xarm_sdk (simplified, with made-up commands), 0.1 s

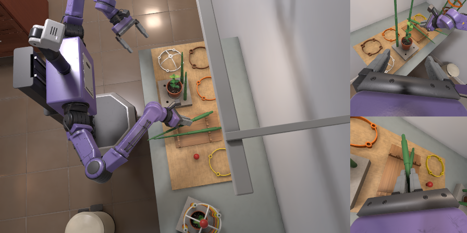R 591 -312 132, 73 -13 -67, 30 -81 50, 13. L 412 42 309, 52 -62 -59, -76 -64 0, 94. Base. Camera 498 -697 1477, 2 30 -95, 99 -14 -2
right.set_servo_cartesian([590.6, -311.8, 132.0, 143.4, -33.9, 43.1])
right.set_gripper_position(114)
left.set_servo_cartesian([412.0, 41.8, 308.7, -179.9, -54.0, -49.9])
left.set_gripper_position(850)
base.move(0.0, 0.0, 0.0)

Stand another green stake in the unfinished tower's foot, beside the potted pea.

right.set_servo_cartesian([544.9, -307.7, 175.5, 135.8, -18.6, 65.3])
right.set_gripper_position(2)
left.set_servo_cartesian([412.3, 42.1, 308.5, -179.9, -54.0, -49.9])
base.move(-0.1, 0.0, 0.0)
